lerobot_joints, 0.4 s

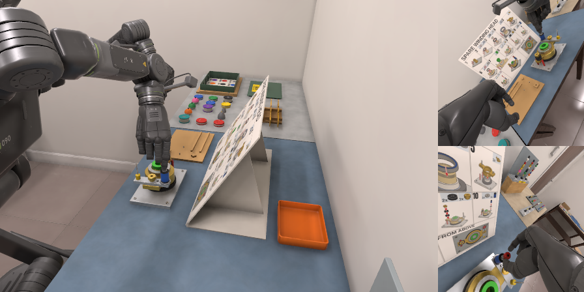R joints 134 7 -121 89 106 -99 144, 501 -84 130, 0 0 -100, 24 -97 0, 10, tips 15 29 124, 15 65 125, 6 43 73, -10 41 64, -22 40 58. L joints 86 74 -51 121 93 -79 11, 435 274 162, 0 1 -100, -81 58 0, 7, tips 15 -31 124, 15 -63 125, 7 -43 74, -10 -40 66, -21 -39 59. Torso joints 188. Base. Camera 619 -703 533, 2 87 -50, 100 -1 3
{"right_j1.pos": 134.3, "right_j2.pos": 6.5, "right_j3.pos": -120.8, "right_j4.pos": 89.3, "right_j5.pos": 106.1, "right_j6.pos": -99.2, "right_j7.pos": 143.9, "right_grip.pos": 10, "right_thumb_x.pos": 15.1, "right_thumb_y.pos": 29.4, "right_thumb_z.pos": 123.9, "right_index_x.pos": 15.3, "right_index_y.pos": 64.6, "right_index_z.pos": 125.4, "right_middle_x.pos": 6.2, "right_middle_y.pos": 43.4, "right_middle_z.pos": 73.1, "right_ring_x.pos": -9.9, "right_ring_y.pos": 41.2, "right_ring_z.pos": 64.3, "right_little_x.pos": -21.8, "right_little_y.pos": 39.5, "right_little_z.pos": 58.1, "left_j1.pos": 86.2, "left_j2.pos": 74.1, "left_j3.pos": -51.0, "left_j4.pos": 120.8, "left_j5.pos": 93.3, "left_j6.pos": -78.6, "left_j7.pos": 11.1, "left_grip.pos": 7, "left_thumb_x.pos": 15.4, "left_thumb_y.pos": -31.0, "left_thumb_z.pos": 124.5, "left_index_x.pos": 15.5, "left_index_y.pos": -62.9, "left_index_z.pos": 125.3, "left_middle_x.pos": 6.6, "left_middle_y.pos": -43.3, "left_middle_z.pos": 73.8, "left_ring_x.pos": -10.0, "left_ring_y.pos": -40.2, "left_ring_z.pos": 65.8, "left_little_x.pos": -21.4, "left_little_y.pos": -38.9, "left_little_z.pos": 59.5, "t1.pos": 188.3, "forward.pos": 0.0, "left.pos": 0.0, "turn_left.pos": 0.0}

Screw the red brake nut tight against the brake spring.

{"right_j1.pos": 139.4, "right_j2.pos": 12.6, "right_j3.pos": -117.9, "right_j4.pos": 97.2, "right_j5.pos": 103.3, "right_j6.pos": -98.9, "right_j7.pos": 136.2, "right_grip.pos": 38, "right_thumb_x.pos": 15.0, "right_thumb_y.pos": 10.5, "right_thumb_z.pos": 124.1, "right_index_x.pos": 15.3, "right_index_y.pos": 83.3, "right_index_z.pos": 125.4, "right_middle_x.pos": 5.7, "right_middle_y.pos": 43.6, "right_middle_z.pos": 73.7, "right_ring_x.pos": -9.9, "right_ring_y.pos": 40.2, "right_ring_z.pos": 65.9, "right_little_x.pos": -21.3, "right_little_y.pos": 38.6, "right_little_z.pos": 59.5, "left_j1.pos": 86.2, "left_j2.pos": 74.0, "left_j3.pos": -51.0, "left_j4.pos": 120.9, "left_j5.pos": 93.3, "left_j6.pos": -78.7, "left_j7.pos": 11.1, "left_grip.pos": 8, "left_thumb_x.pos": 15.3, "left_thumb_y.pos": -31.2, "left_thumb_z.pos": 124.5, "left_index_x.pos": 14.9, "left_index_y.pos": -63.6, "left_index_z.pos": 125.2, "left_middle_x.pos": 6.6, "left_middle_y.pos": -43.3, "left_middle_z.pos": 73.7, "left_ring_x.pos": -10.1, "left_ring_y.pos": -40.9, "left_ring_z.pos": 64.8, "left_little_x.pos": -21.0, "left_little_y.pos": -39.0, "left_little_z.pos": 59.2, "t1.pos": 188.4, "forward.pos": 0.0, "left.pos": 0.0, "turn_left.pos": 0.0}
